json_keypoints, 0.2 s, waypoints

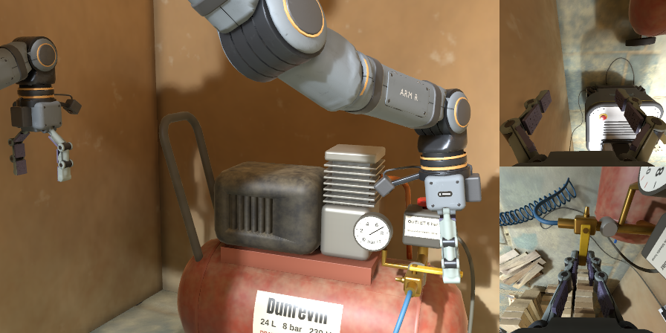R 526 -513 375, 1 -13 -99, 99 15 -1, 14. L 422 217 456, 0 0 -100, 0 -100 0, 106. Camera -291 -618 677, 86 47 -19, 48 -88 0
{"right": {"points": [525.0, -497.0, 494.2, 509.7, -515.1, 375.4, 543.2, -510.1, 375.1]}, "left": {"points": [422.7, 216.5, 576.0, 422.5, 153.7, 455.9, 422.5, 279.7, 456.2]}}

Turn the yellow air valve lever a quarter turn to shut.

{"right": {"points": [528.4, -495.2, 495.6, 522.7, -513.1, 376.6, 542.2, -508.6, 376.7]}, "left": {"points": [422.6, 216.7, 575.8, 422.5, 153.8, 455.8, 422.5, 279.8, 455.9]}}
